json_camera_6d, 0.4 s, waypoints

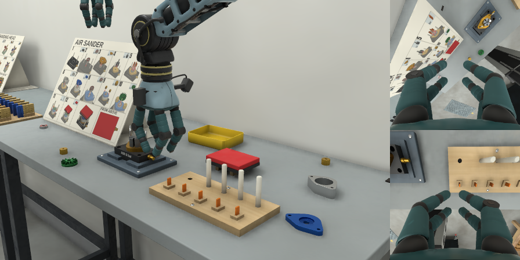R -73 32 828, 0 96 30, 71 21 -67, 14, tips 19 -15 131, 19 15 131, -19 15 131, -19 -15 131. L -252 -283 1086, 1 96 29, -9 29 -95, 28, tips 18 22 131, 19 -22 131, -19 -22 131, -19 22 131. Base. Camera 1258, -1 -96 -29
{"right": {"position": [-0.073, 0.032, 0.828], "rotation": [0.701, -0.212, 0.681, 0.713, 0.208, -0.670], "gripper": 0.014, "thumb": [0.019, -0.015, 0.131], "index": [0.019, 0.015, 0.131], "middle": [-0.019, 0.015, 0.131], "ring": [-0.019, -0.015, 0.131]}, "left": {"position": [-0.252, -0.283, 1.086], "rotation": [0.996, 0.018, -0.088, -0.089, 0.294, -0.952], "gripper": 0.028, "thumb": [0.018, 0.022, 0.131], "index": [0.019, -0.022, 0.131], "middle": [-0.019, -0.022, 0.131], "ring": [-0.019, 0.022, 0.131]}, "base": [0.000, 0.000, 0.000]}

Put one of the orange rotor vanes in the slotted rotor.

{"right": {"position": [-0.066, 0.099, 0.837], "rotation": [0.662, -0.224, 0.715, 0.750, 0.194, -0.633], "gripper": 0.014, "thumb": [0.019, -0.015, 0.131], "index": [0.019, 0.015, 0.131], "middle": [-0.019, 0.015, 0.131], "ring": [-0.019, -0.015, 0.131]}, "left": {"position": [-0.252, -0.283, 1.087], "rotation": [0.996, 0.017, -0.088, -0.089, 0.294, -0.952], "gripper": 0.028, "thumb": [0.019, 0.022, 0.130], "index": [0.019, -0.022, 0.131], "middle": [-0.019, -0.023, 0.131], "ring": [-0.019, 0.023, 0.131]}, "base": [0.000, 0.000, 0.000]}
